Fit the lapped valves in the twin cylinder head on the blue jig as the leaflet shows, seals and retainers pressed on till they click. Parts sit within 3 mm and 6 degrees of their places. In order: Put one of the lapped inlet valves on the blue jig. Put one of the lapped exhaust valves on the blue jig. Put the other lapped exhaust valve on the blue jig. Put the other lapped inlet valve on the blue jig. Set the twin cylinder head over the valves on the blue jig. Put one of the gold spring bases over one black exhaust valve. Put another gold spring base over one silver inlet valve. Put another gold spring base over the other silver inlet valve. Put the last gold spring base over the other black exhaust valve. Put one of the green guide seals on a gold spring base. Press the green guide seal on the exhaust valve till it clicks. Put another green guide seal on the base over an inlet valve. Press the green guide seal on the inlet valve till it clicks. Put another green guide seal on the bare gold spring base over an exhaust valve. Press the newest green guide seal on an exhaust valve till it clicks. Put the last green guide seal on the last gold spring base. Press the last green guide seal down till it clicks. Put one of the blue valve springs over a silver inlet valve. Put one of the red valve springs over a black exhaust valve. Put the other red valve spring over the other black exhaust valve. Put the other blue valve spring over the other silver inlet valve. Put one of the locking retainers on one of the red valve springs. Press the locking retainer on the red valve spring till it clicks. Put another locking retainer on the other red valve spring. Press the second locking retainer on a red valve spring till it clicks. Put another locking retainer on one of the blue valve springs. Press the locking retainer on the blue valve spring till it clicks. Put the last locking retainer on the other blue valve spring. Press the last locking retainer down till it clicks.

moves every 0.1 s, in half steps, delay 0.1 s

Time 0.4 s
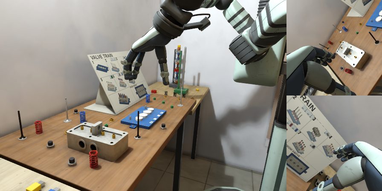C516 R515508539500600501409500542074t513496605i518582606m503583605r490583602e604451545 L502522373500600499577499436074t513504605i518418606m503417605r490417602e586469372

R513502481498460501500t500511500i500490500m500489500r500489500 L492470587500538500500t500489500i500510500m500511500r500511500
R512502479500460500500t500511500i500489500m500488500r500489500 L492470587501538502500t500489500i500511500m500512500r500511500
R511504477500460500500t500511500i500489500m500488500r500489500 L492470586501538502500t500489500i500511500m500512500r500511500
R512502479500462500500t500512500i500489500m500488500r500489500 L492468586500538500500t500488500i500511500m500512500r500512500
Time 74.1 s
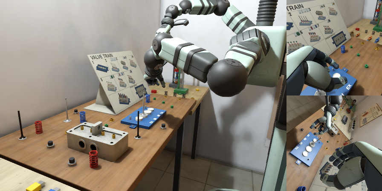C516 R524513513500600500444500417030t513518604i518561605m503561605r490562602e605457554 L517548461552575542563500422012t513478604i513444605m505463562r492466555e550523371

B490543483
B489549481
B488553480
B487556478
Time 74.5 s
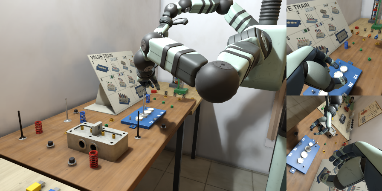C516 R520513501500600500440500420030t513518604i518561605m503561605r490562602e603457538 L510548450554575539559500419012t513478604i513444605m505463562r492466555e538523358

B487559477
B486561476
B486563476
B486563476
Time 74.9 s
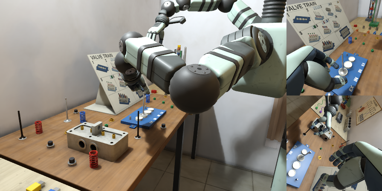C516 R512513485500600500434500424030t513518604i518561605m503561605r490562602e598457516 L499548434556575536554500416012t513478604i513444605m505463562r492466555e522522341

B486562477
B486560477
B487558478
B488555479
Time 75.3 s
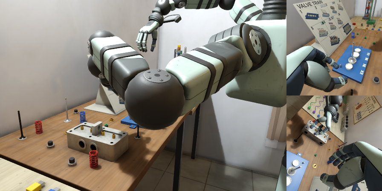C516 R503513468500600500429500429030t513518604i518561605m503561605r490562602e591457494 L487549418559574532547500412012t513478604i513444605m505463562r492466555e503522324

B489550480
B489545482
B490539485
B492533487
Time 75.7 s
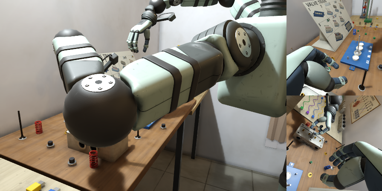C516 R495513453500600500425500434030t513518604i518561605m503561605r490562602e584457472 L475549405561574528542500409012t513478604i513444605m505463562r492466555e483522309

B494527490
B496520492
B497512495
hold
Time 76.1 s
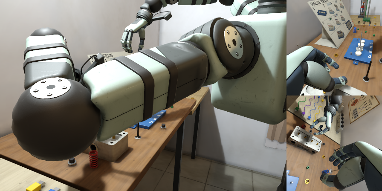C516 R491513448500600500423500436030t513518604i518561605m503561605r490562602e581457465 L470549400561574526539500408012t513478604i513444605m505463562r492466555e477522304

hold
hold
hold
hold
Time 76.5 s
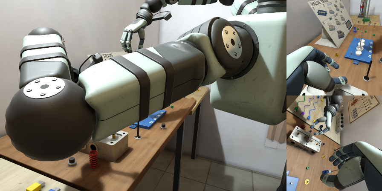C516 R491513448500600500423500436030t513518604i518561605m503561605r490562602e581457465 L470548400561575526539500408012t513478604i513444605m505463562r492466555e476522304

hold
hold
hold
hold
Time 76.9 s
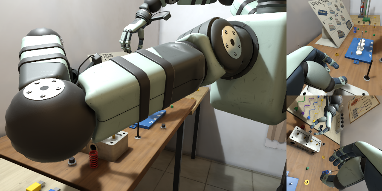C516 R490513447500600500423500436030t513518604i518561605m503561605r490562602e580457464 L469549399561574526539500408012t513478604i513444605m505463562r492466555e476522304

L517506512
L531516523500498500500e496480497
L546528536e491464500
L556536544500496500500e486460507
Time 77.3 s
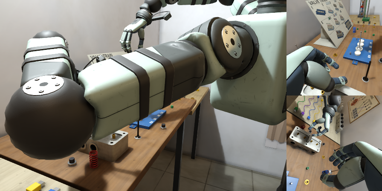C516 R490513447500600500423500436030t513518604i518561605m503561605r490562602e580457464 L473551403561575526540500408012t513478604i513444605m505463562r492466555e475519303

L561542546
L559546541500496500500
L547540529
L534532515
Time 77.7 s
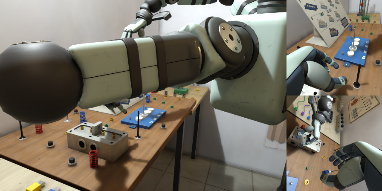C516 R491513447500600500423500436030t513518604i518561605m503561605r490562602e580457464 L484559411561575527541500409012t513478604i513444605m505463562r492466555e471511307

L519518507501498502500
hold
hold
hold
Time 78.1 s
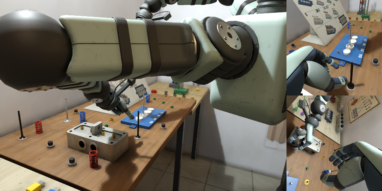C516 R491513447500600500423500436030t513518604i518561605m503561605r490562602e580457464 L488564414560575528542500409012t513478604i513444605m505463562r492466555e468505311

L516514510500502500500
L530530521500504500500
R503500501 L536538521
L532534516
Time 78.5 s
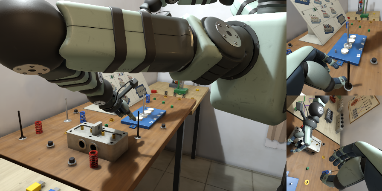C516 R491513447500600500423500436030t513518604i518561605m503561605r490562602e580457464 L491567415560575527541500409012t513478604i513444605m505463562r492466555e465499317

L520520506
hold
hold
Lt500498500
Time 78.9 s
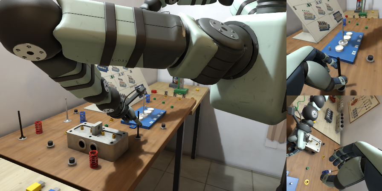C516 R490513447500600500423500436030t513518604i518561605m503561605r490562602e580457464 L495572418560575527541500409012t513478604i513444605m505463562r492466555e462497324

Lt500495500i500503500
Lt500495500
Lt500495500
Lt500496500i500503500
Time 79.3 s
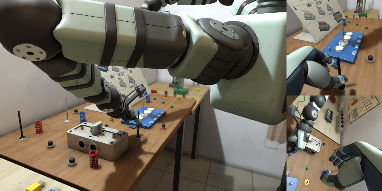C516 R490513447500600500423500436030t513518604i518561605m503561605r490562602e580457464 L495572418560575527541500409008t513475604i513445605m505463562r492466555e462497324

Lt500496500i500503500
Lt500496500i500503500
Lt500496500i500504500
Lt500496500
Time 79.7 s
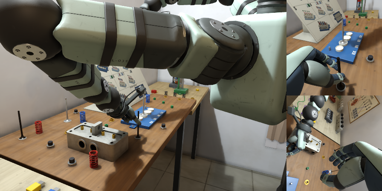C516 R490513447500600500423500436030t513518604i518561605m503561605r490562602e580457464 L495572418560575527541500409001t513470605i513449605m505463562r492466555e462497324

Lt500495500i500504500
Li500504500
Lt500498499i500501499
Lt500498499i500502499m500500499r500500499
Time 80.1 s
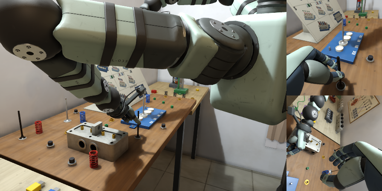C516 R490513447500600500423500436030t513518604i518561605m503561605r490562602e580457464 L495572418560575527541500409000t513467605i513451606m505463562r492466555e462497324

Lm500500498
Lt500497499r500500498
hold
hold
R513506523500508500500t500501500i500499500r500499500 L503494501
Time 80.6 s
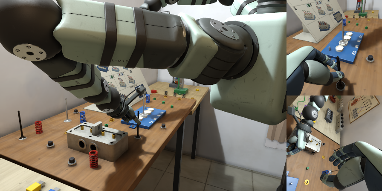C516 R490513447500600500423500436030t513518604i518561605m503561605r490562602e580457464 L495572418560575527541500409000t513466605i513451605m505463560r492466553e462497324

R525516548500518500500t500505500i500497500m500499500 L503490501499500498500
R537524573500528500500t500501500i500499500m500500501 L500480504496498497500
R542530589500534500500t500499500i500501500 L494472507492496497500
R544532594500538500500t500497501 L486462513487494495500
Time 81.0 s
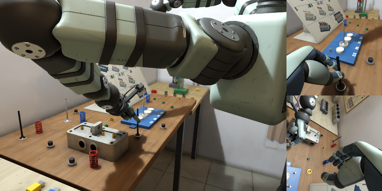C516 R495517459500600500414500449026t513521604i518559605m503561605r490561602e586458468 L494569418561575526542498409000t513466604i513451605m505463560r492466553e462496324

R544534594500538500500i500501500 L480456518482492491500
R542532595500538500500m500500499 L474460521482492491500
R542532595500536500500 L474468521483494492500
R541532593500536500500e535524528 L481478516488496493500
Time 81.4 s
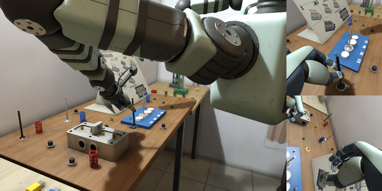C516 R504524479500600500403500475030t513518605i518561605m503561605r490561602e596460474 L489561422564574521546485412000t513466604i513451605m505463560r492466553e463488328

R542534595501536502500 L490486511494496496500
R544532594500538500500 L497494504497498499500
R543532592500538500500
R541532593500536500500
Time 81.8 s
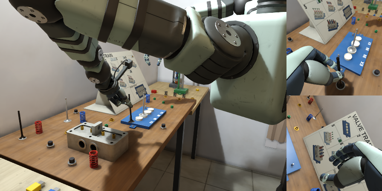C516 R513531500500600499400500502030t513518605i518561605m503561605r490561602e603465480 L487559424566573519547479414000t513466604i513451605m505463560r492466553e463484331

R542532595502536499500
R542532595502538499500
R542534595500538500500
R543532592500536500500 L502498499
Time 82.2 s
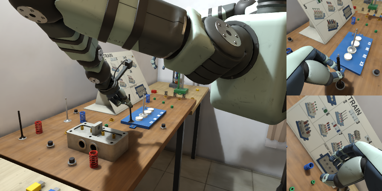C516 R523540523500600500405500532030t513518605i518561605m503561605r490561602e606471484 L487559424566573519547479414000t513466604i513451605m505463560r492466553e463484331

R543532592501536502500
R541532593501538502500
R541532591500536500500
R535526574502530499500
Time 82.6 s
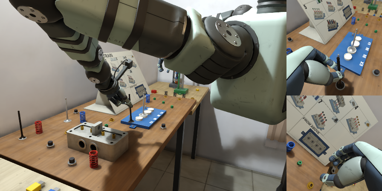C516 R530546540499600499416500554030t513518605i518561605m503561605r490561602e606476486 L487559424566573519547479414000t513466604i513451605m505463560r492466553e463484331

R525518554502522499500
R515508528502512499500
R506502508500504500500
hold
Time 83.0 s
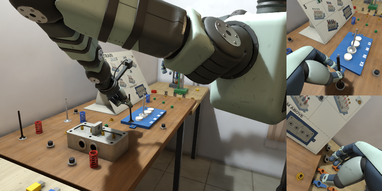C516 R535549551500600500424500565030t513518605i518561605m503561605r490561602e603480487 L487559424566573519547479414000t513466604i513451605m505463560r492466553e463484331

hold
hold
hold
hold
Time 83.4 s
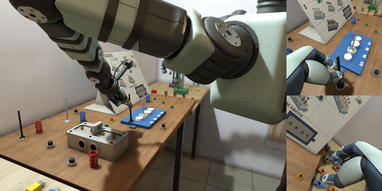C516 R535549551500600500424500565030t513518605i518561605m503561605r490561602e603480487 L487559424566573519547479414000t513466604i513451605m505463560r492466553e463484331

R500498496 L499500498
hold
L501498497
hold
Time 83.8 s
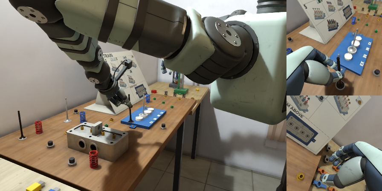C516 R534549550500600500424500565030t513518605i518561605m503561605r490561602e603480487 L487559424566573519547479414000t513466604i513451605m505463560r492466553e463484331

hold
B500498503
B499492511
B499488516
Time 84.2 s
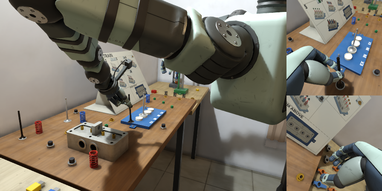C516 R534549550500600500423500564030t513518605i518561605m503561605r490561602e603480488 L487559424566573519548479414000t513466604i513451605m505463560r492466553e463484331

B500491512
hold
hold
hold
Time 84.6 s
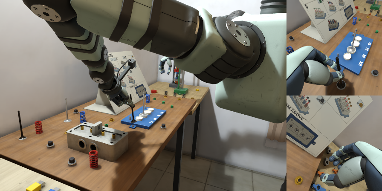C516 R532550551500600500422500562030t513518605i518561605m503561605r490561602e602480490 L489559424565573521550479416000t513466604i513451605m505463560r492466553e467484329

hold
hold
hold
hold
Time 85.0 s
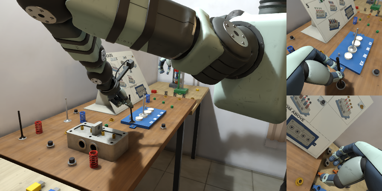C516 R531549551500600500422500562030t513518605i518561605m503561605r490561602e601480490 L488559423565573521550480416000t513466604i513451605m505463560r492466553e467484329

hold
hold
L502500504
L505500511
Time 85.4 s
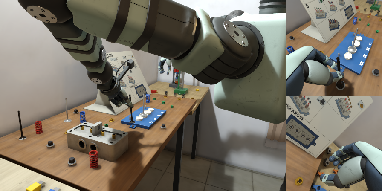C516 R531549551500600500422500562030t513518605i518561605m503561605r490561602e602480490 L488559423565573521550479416000t513466604i513451605m505463560r492466553e467484329

L507502525
L509506542
L513510560
L514512573
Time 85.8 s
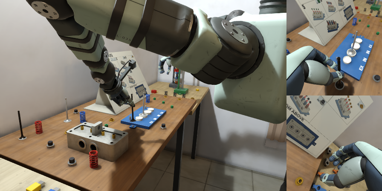C516 R531549551500600500422500562030t513518605i518561605m503561605r490561602e601480490 L489560432565573521550479416000t513466604i513451605m505463560r492466553e465482341

L517514578501502502500
L518514576
L516510563
L512506550500500500500
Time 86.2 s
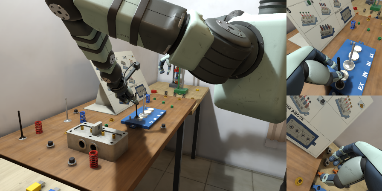C516 R531550551500600500422500562030t513518605i518561605m503561605r490561602e602480490 L493563447565573520549480415000t513466604i513451605m505463560r492466553e465481356

L507504530
L504502514
L502498504
L500498500
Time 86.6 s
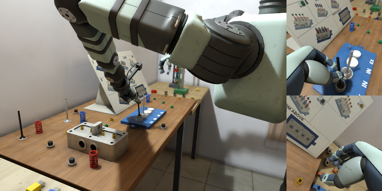C516 R531549551500600500422500562030t513518605i518561605m503561605r490561602e602480490 L494564453565573520549480415000t513466604i513451605m505463560r492466553e465482365

hold
hold
L504504498
L504510498
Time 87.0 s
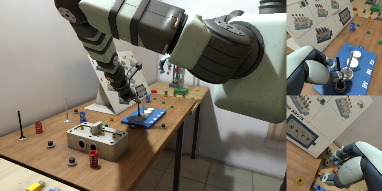C516 R531549551500600500422500562030t513518605i518561605m503561605r490561602e602480490 L494564453565573520549480415000t513466604i513451605m505463560r492466553e466482365

L504512498
L501510497
L498502501
L497496504501500502500
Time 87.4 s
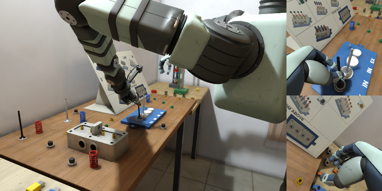C516 R531549551500600500422500562030t513518605i518561605m503561605r490561602e602480490 L494567453565573520549480415000t513466604i513451605m505463560r492466553e465484366

L502496499507500506500
L507498490516500510500
L509502482519500513500
L509502482519500513500
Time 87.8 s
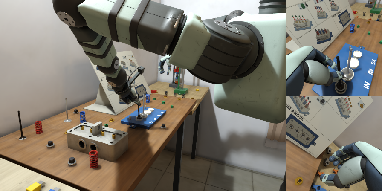C516 R531550551500600500422500562030t513518605i518561605m503561605r490561602e602480490 L494566453561575525550489414000t513466604i513451605m505463560r492466553e465484364

L506502489512500507500
hold
hold
L502500499
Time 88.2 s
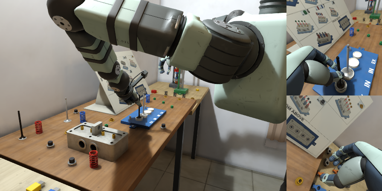C516 R531549551500600500422500562030t513518605i518561605m503561605r490561602e602480490 L495567451558576531550497413000t513466604i513451605m505463560r492466553e464487361

Lt500499500m500500499
Li500501500
Lt500501500i500499500m500500501
L502500499m500500501
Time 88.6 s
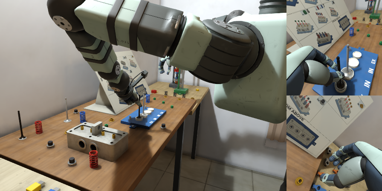C516 R531549551500600500422500562030t513518605i518561605m503561605r490561602e602480490 L495567451558576531550497413000t513467605i513451605m505463560r492466553e464487361

Lt500501500i500498500
Lt500501500
Lt500503500i499496500
Lt500509500i499493500r500500501
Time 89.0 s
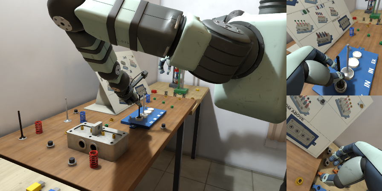C516 R531549551500600500422500562030t513518605i518561605m503561605r490561602e602480490 L495567451558576531550497413000t513469605i513449605m505463561r492466553e464487361

Lt500510500i499493500m500500501
Lr500500502
Li500499500
Lm500501501
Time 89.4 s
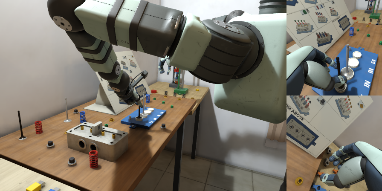C516 R531549551500600500422500562030t513518605i518561605m503561605r490561602e602480490 L495567451558575531550497413012t513478605i512443605m505463562r492466555e464487361

L498494496
L486476489
L468456480501498502500
L447440467501492502500e504478432
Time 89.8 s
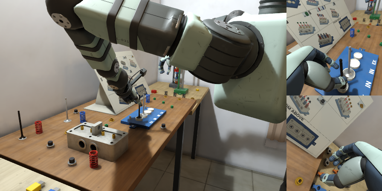C516 R531550551500600500422500562030t513518605i518561605m503561605r490561602e602480490 L493564450558576531550497413012t513478605i513443605m505464562r492466555e464485359

L432434459502486499500
L418444452502484499500
L407462448500482500500
L402478447500482500500
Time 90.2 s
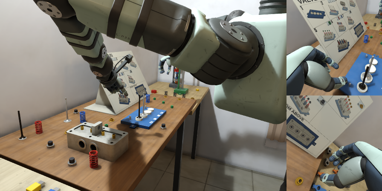C516 R531549551500600500422500562030t513518605i518561605m503561605r490561602e602480490 L474551440554575538560498420012t513478605i513443605m505464562r492466555e465482338

L402488447501484502500
L401494445501484502500
L401498445500484500500
L401502445500484500500
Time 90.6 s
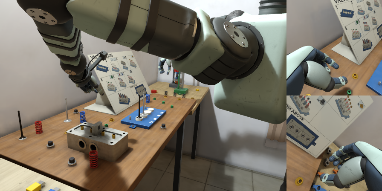C516 R531549551500600500422500562030t513518605i518561605m503561605r490561602e602480490 L453550429548575545569498428012t513478605i513443605m505464562r492466555e467486326

L402504447501484502500
L402506447501484502500
L402508447500484500500
L402510447500484500500
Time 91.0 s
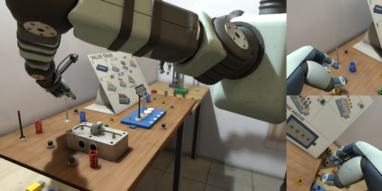C516 R531549551500600500422500562030t513518605i518561605m503561605r490561602e602480490 L433551419543575550576499435012t513478605i513443605m505464562r492466555e468489322

L403512448501484502500
L402516451501484502500
L402518451501482502500
L402524455501480502500
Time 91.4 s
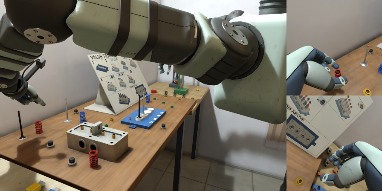C516 R531549551500600500422500562030t513518605i518561605m503561605r490561602e602480490 L412554408537575555583500445012t513478605i513443605m505464562r492466555e467491324

L407528462501480502500
L432536481500482500500
L460538499500484500500
L485524505501490502500
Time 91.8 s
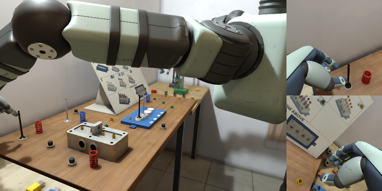C516 R531549551500600500422500562030t513518605i518561605m503561605r490561602e602480490 L394562402529575559590500456012t513478605i513443605m505464562r492466555e463498332

L498506501
hold
hold
hold
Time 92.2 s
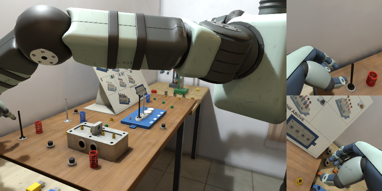C516 R531549551500600500422500562030t513518605i518561605m503561605r490561602e602480490 L392564403527575561591501459012t513478605i513443605m505464562r492466555e462500335

L503498501
L507508510
L514526525
L518536534
L516534534
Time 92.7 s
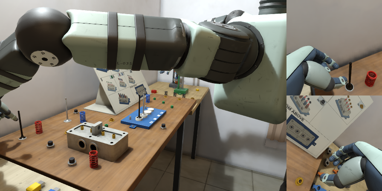C516 R531549551500600500422500562030t513518605i518561605m503561605r490561602e602480490 L394568406527575561591501459012t513478605i513443605m505464562r492466555e462503338

L513524523
hold
hold
hold
